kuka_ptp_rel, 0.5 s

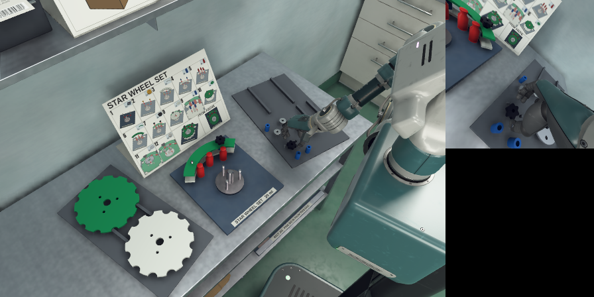R joints -2 89 -55 121 -5 -41 105, 331 -372 824, 0 0 -100, 96 -26 0, 46, tips 15 17 125, 23 77 125, 6 77 125, -10 40 66, -22 39 59. Torso joints 781. Base. Camera 147 420 1812, 31 -51 -80, -85 -53 1

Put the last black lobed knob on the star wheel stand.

PTP_REL {A1 -0.48, A2 -3.79, A3 -0.41, A4 -3.69, A5 -2.60, A6 0.60, A7 -0.51}
GRIP(45.5)
